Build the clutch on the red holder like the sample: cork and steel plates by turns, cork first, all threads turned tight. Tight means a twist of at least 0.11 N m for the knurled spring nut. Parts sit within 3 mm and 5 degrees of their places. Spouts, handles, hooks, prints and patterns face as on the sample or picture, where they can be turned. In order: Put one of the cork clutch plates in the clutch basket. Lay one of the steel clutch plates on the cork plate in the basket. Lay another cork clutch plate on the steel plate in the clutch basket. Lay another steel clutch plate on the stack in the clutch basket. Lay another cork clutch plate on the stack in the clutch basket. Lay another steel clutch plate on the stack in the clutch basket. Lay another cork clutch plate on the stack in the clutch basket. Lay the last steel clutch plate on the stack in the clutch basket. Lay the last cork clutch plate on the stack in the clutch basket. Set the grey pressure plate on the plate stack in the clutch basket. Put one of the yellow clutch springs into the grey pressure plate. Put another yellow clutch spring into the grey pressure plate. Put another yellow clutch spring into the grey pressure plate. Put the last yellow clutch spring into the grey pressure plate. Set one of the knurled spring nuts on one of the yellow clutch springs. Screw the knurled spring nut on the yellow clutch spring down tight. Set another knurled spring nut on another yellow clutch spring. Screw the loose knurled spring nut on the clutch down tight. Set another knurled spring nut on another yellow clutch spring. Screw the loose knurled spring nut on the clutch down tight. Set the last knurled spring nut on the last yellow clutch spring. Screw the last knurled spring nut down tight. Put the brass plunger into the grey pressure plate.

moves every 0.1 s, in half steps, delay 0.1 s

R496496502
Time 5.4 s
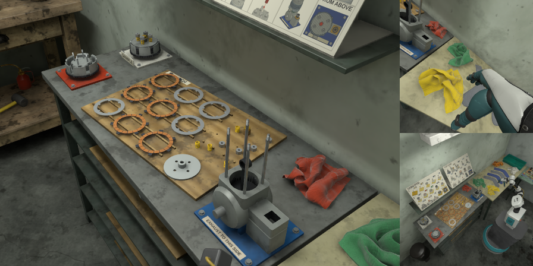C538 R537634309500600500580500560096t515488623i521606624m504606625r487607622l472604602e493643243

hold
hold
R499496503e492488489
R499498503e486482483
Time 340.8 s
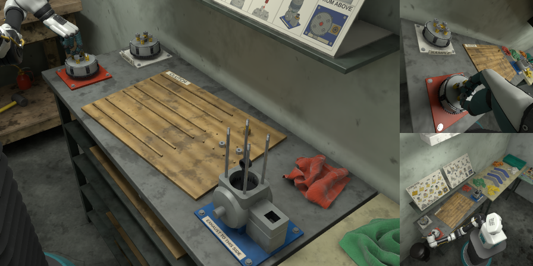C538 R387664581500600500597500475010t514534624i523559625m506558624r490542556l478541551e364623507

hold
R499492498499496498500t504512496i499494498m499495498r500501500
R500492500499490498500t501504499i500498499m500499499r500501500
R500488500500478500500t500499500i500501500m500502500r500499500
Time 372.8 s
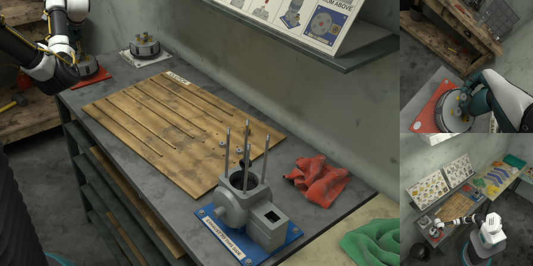C538 R387663581501600500432501573018t515530625i524564626m506564625r490540565l478539560e406632488

R498504499501436502500
R499506498498462501500
hold
R499496496500496500500
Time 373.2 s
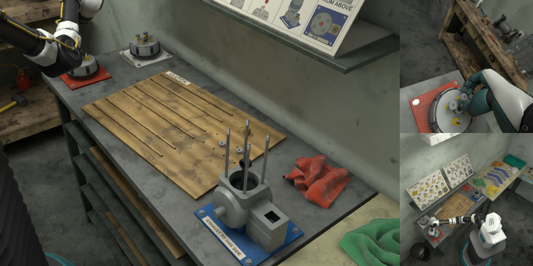C538 R387664582500600500406500534019t515530625i524564626m506564625r490540566l478539560e405625498

hold
Rt500502500i500498500m500499500
Rt500506500i500494500m500495500
Ri500494500
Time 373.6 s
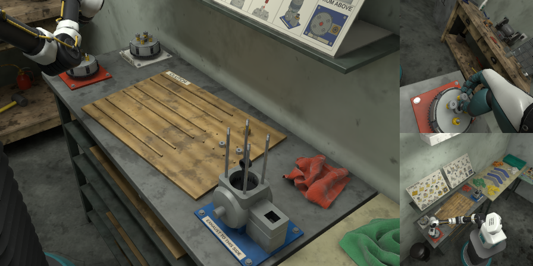C538 R387664581500600500405500532018t515530625i524563626m506564625r490540566l478539560e405625498

Rt500503500i500493500m500495500
Rt500500499i500499499m500495500
Rt500505499i499497499m500499500
R498498499t501516495i498492497m500495497r500500499l500501499
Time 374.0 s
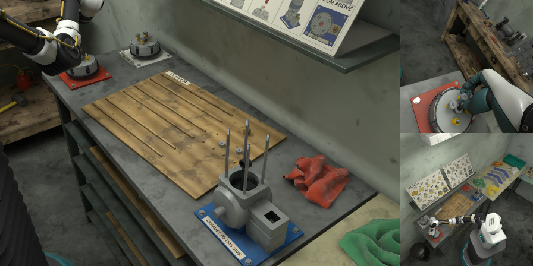C538 R387664581500600500405500532012t515532625i524559626m506558626r490540566l478539560e405625498

Rt503527491i497487496m499491495r500500497l501500497
Rt503527489i498486495m499490495l501501497
Rt504529488m499489495r500500497
Rt504529487i497485494m500489494r500500497l501501497
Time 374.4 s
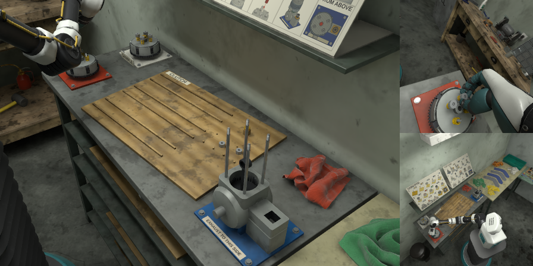C538 R387665581500600500405500532008t514535625i524557626m505558625r490540563l479539557e405625498

Ri496486494m500488494
Rr500500497
R496496499500516500500r500500497l500500498
R498496499500540500500
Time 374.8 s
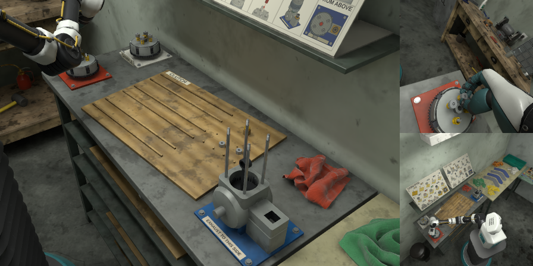C538 R387665581500600500406500533007t514535624i524557626m506558625r491540560l479540554e405625498

R498496499502558499500
R498496499502564499500t505529487r499501498l500501498
R498496501500562500500
R498496501500554500500
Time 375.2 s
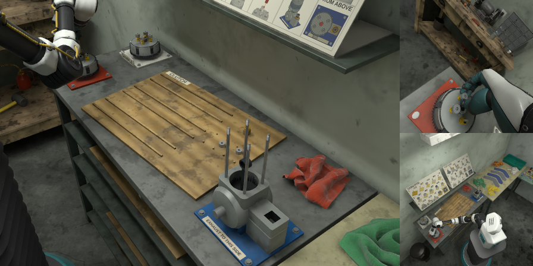C538 R387665581500600500429500571007t513535624i524556625m506559625r490541557l479541552e407631488

R498496501500548500500t507528488r500502499l500501499
R498496501502548499500
R498496501502548499500t509529487
R498496501500548500500
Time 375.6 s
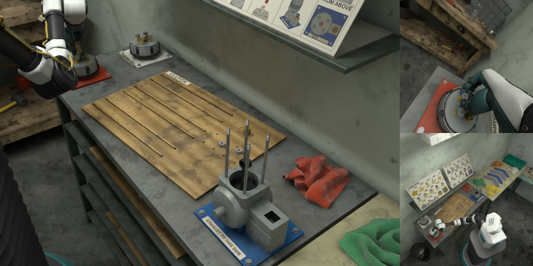C538 R387665581500600500453500588007t511535624i524556625m506559625r490542556l478542551e404635484

R499496502499546498500
R499496502499546498500t511529488m500486493
R501496502499548498500
R501496502499548498500
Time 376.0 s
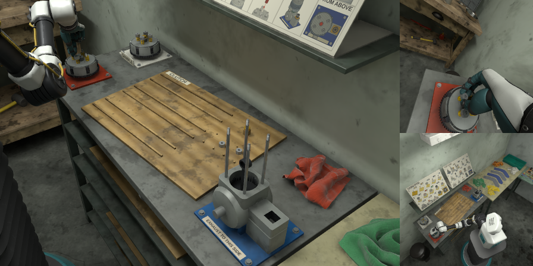C538 R387665581500600500484500599008t512535624i524556625m507560625r490542556l478542551e397639482

R500496500499536498500
Rt512529487m498485493
hold
hold
